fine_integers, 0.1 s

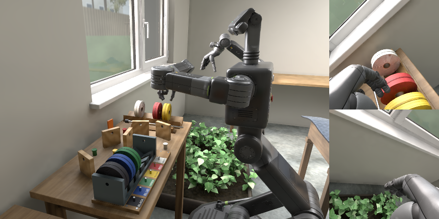R 330 -469 305, 0 0 -100, 91 -42 0, 96, tips 15 -12 123, 21 106 124, 4 106 125, -13 107 122, -28 104 102. L 470 -103 166, 3 4 -100, -98 -17 -3, 35, tips 15 -22 124, 24 -71 125, 6 -72 125, -10 -40 66, -21 -39 60. Base. Camera -74 1033 534, 42 -85 -33, -90 -45 1
33046,-46945,30470,-26433,-16929,61,9600,1495,-1204,12306,2111,10565,12424,395,10633,12532,-1254,10668,12163,-2814,10436,10223,46969,-10311,16650,-23680,19917,111,3477,1465,-2194,12413,2388,-7135,12548,611,-7206,12549,-969,-4029,6604,-2107,-3886,5978,0,0,0

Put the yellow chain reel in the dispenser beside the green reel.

33045,-47039,30440,-26430,-16919,48,9600,1492,-1200,12307,2112,10562,12425,393,10631,12533,-1256,10666,12164,-2815,10434,10224,46946,-10406,16106,-23659,19940,104,3505,1468,-2122,12415,2386,-7141,12546,609,-7212,12545,-972,-4037,6605,-2082,-3877,5980,9,-7,-3
